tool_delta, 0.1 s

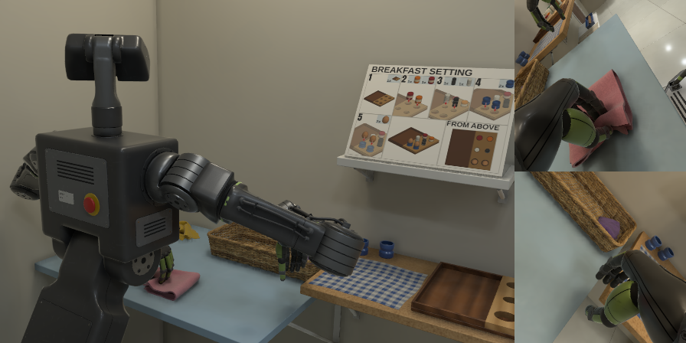R 92 584 1294, 0 100 1, 30 0 95, 46, tips 15 17 124, 21 77 126, 4 77 125, -12 77 122, -27 79 109. L -290 678 1427, 10 99 -4, -92 10 38, 15, tips 16 -30 125, 21 -61 126, 4 -59 126, -13 -55 122, -28 -60 110. Base. Camera 707, 1 23 97, 100 -2 0

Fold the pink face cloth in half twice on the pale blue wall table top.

R500500500500500500501t500500500i500500499m500500500r500500500l500500500 L500497501500500500485t499497499i500505499m500507499r500506499l500506500 B500500500
